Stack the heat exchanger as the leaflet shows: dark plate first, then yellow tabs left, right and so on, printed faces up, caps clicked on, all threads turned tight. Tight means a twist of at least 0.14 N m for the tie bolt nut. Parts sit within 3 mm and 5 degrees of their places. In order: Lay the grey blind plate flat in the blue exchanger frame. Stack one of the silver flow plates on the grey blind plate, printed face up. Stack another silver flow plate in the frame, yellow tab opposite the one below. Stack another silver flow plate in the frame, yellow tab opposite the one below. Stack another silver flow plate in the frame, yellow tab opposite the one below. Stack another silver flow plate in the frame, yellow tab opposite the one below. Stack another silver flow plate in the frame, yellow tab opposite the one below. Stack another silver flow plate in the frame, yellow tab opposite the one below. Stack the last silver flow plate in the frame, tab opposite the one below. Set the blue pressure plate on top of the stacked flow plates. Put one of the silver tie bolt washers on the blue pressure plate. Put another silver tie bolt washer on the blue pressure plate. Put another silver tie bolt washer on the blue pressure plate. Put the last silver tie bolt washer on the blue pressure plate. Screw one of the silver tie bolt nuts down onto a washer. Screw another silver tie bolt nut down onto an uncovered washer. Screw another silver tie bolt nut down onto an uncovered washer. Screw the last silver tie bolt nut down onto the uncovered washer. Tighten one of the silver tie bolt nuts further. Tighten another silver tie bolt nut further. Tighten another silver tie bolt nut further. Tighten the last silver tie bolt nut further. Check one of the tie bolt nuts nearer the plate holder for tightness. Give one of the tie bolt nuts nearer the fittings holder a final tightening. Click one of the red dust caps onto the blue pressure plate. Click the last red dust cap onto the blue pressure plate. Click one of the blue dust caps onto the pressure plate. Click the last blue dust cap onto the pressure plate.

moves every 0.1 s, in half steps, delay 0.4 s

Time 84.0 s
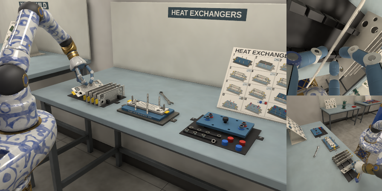C520 R423607580546582466566442451022t500479646i516509646m484509647e382517532

R491512507
Rt500502500
hold
hold
R503498497507500509500t500497500i504502500m497502500
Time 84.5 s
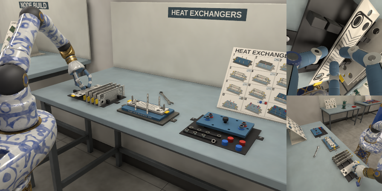C520 R419614583547581465566442452022t500479646i516509646m484509647e380522536

R509496493512500518500t500491500i508505500m492505500
R515492489518500524500t500486500i513507500m488507500
R517492490522500530500t500484500i515509500m485509500
R518492488523500533500t500483500i516509500m484509500
R520492488523502533500t500483500i516510500m484509500
R520492488524502531500t500482500i516509500m484509500
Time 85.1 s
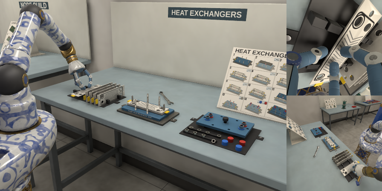C520 R420614583541586469569449449028t500477646i519511646m481511647e383519534

R518494488524500531500t500482500i517510500m483510500
R516496487521500530500t500484500i515509500m485509500
R514502491516502526500
R509516495511502515500t500495500
R505524498
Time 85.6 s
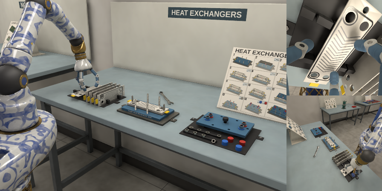C520 R424613580515598489579481441081t500451647i541524647m459524647e395507522

R500518500
R500508500
hold
hold
Rt500508501
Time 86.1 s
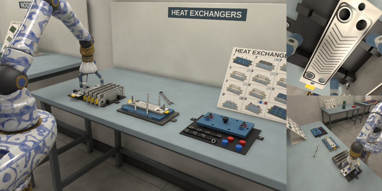C520 R426616579498600502580503440114t500435647i556533647m444532647e405505517

Rt500509501
Rt500509501
Rt500509501
Rt500509501
Rt500509500
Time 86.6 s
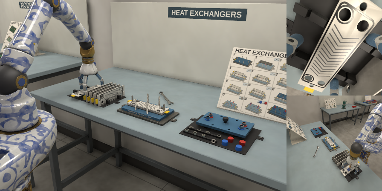C520 R426617579498600502580503440111t500439647i556533647m444532647e405506517

Rt500509500
Rt500509500
Rt500509500
Rt500507499
Rt500506499
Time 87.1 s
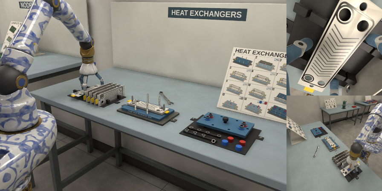C520 R426617579498600502580503440102t500453648i556533647m444532647e405506517

Rt500506499
R500496500t500507499
R500478500t500507499
R500456500
R500436500
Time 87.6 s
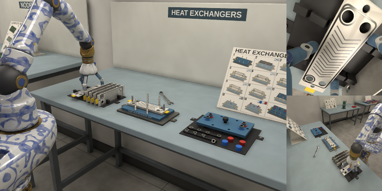C520 R426617579498600502580503440097t500462648i556534647m444534647e405506517

R503428499499498502500t500504499
R516446487500488500500
R534472473500478500500
R559482455500464500500
R579478441501450498500
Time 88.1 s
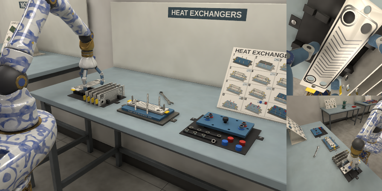C520 R426606579498600502580503440096t500464648i556535647m444535647e403502514

R596480426501440496500
R605486419500434496500
R609494414499430497500e547498456
R612498413499428497500e551504458
R611500415499430497500
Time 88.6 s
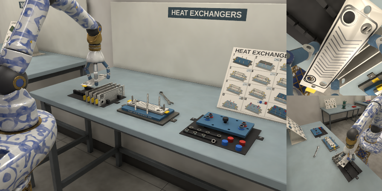C520 R438599569498600502593503463096t500464648i556535647m444535647e407498505

R609500416499430497500
R609500416501430498500
R606498417500432496500
R594500425500440496500
R578502438499450497500
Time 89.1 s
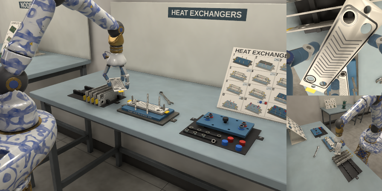C520 R469597545499600501595501532096t500464648i556535647m444535647e419498494

R562510452499464497500
R546520465499480497500
R534528473499490497500
R528530479
R515520489500500500500
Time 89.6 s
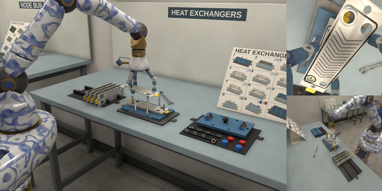C520 R492597526500600501567500574096t500464648i556535647m444535647e431502485

hold
R500500500
hold
R500500500
R500506500
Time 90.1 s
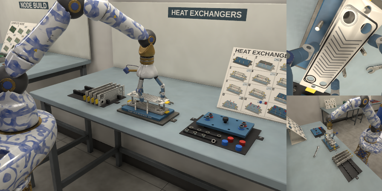C520 R502604519500600500559500581096t500464648i556535647m444535647e438507483

R500514500
R502516501
R500514500
R500514500
R500518500
R500526500
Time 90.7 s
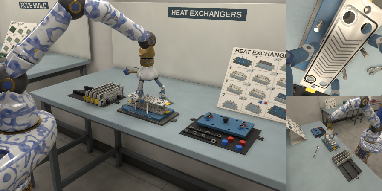C520 R502606519500600500559500581096t500464648i556535647m444535647e438508483

R498528499
R498518499
hold
R500500500
hold
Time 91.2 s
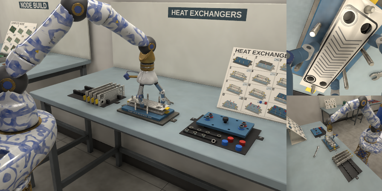C520 R502611519500600500559500581096t500464648i556535647m444535647e440510484

Rt500501499m500498500
R501500503i500499500m500499500
Rt500499500i501500500m499500500
R501498503i501501500m499501500
Rt500499500i502502500m498501500
Rt500498500i503502500m497502500
Rt500493499i506503500m494503500
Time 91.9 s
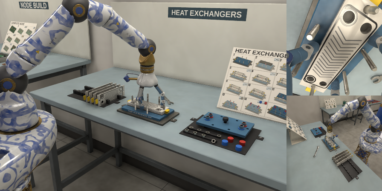C520 R502613520500600500559500581097t500463648i556535647m444535647e441510484

Rt500484499i510504500m490505500
Rt500477499i511504500m489504500
R500498500t500497500i499498500m500497500
R500482500t500507499i490493500m509493500
R500462500t500508500i490494500
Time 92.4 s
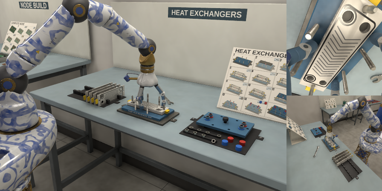C520 R502613520500600500559500581109t500458648i562538647m439538647e441511485

R500444500t500500499i491494499m508495499
R499434502t500495500i491494500m509495500
R490450509500508500500t500495500i490494500m510495500
R475478520499518502500t500499500i490494500m510494500
R456490534499532502500t500503500i490494500m510494500e477486510
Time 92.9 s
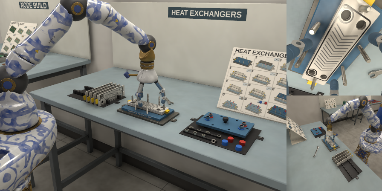C520 R502609520500600500559500581108t500452647i559535647m440535647e440509484

R441492545500544500500t500505500i490494500m510494500
R423492560500558500500t500505500i490494500m510494500
R409494572499568502500t500506500i490494500m510494500
R401498577499574502500t500510500i490494500m510494500
R395500579499578502500t500512500i489494500m511494500
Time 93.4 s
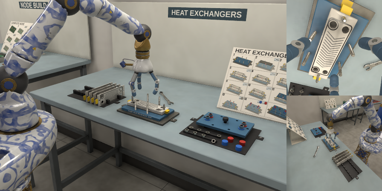C520 R495599525500600500572500569086t500449647i544525647m455526647e434504485

R395500579499578502500t500512500i489494500m511494500
R397500580501578503500t500513500i489494500m511494500
R403500576502576501500t500513500i489494500m511494500
R407500573500572500500t500513500i490494500m511493500
R420502561499560502500t500512500i495497500m505497500
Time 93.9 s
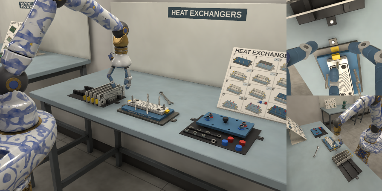C520 R470598545500600499599500510054t500462647i529517647m470517647e420499494

R438504547501546503500t500506499i496497499m505497499e481504520
R460518529502530501500i496498499m504498499e495506517
R481532514500516500500t500504498i492495497m509495497
R493526506t500501500i499499499m502499499
Rt500504499i496498498m504498498
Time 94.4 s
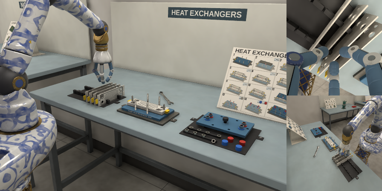C520 R446598564500600500587500450021t500482647i516509647m483509647e408498503

Rt500499501i503502501m497502501
hold
R500502500i503502502
R500512500
R500524500
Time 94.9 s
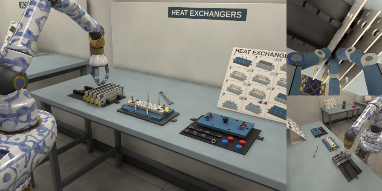C520 R442603567500600500581500441010t500486646i511506645m489506645e408499507

R500528500
R501528498
R501518498
hold
hold
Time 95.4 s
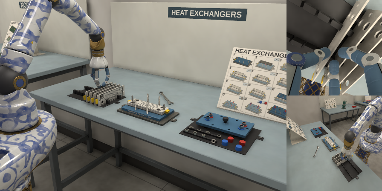C520 R442606567500600500581500441016t500484646i514508647m487508646e408500508

Rt500502500i498499500m501499500
Rt500505500i495497500m503498500
hold
Rt500505500i495497499m504498500
Rt500505500i495497499m504498500
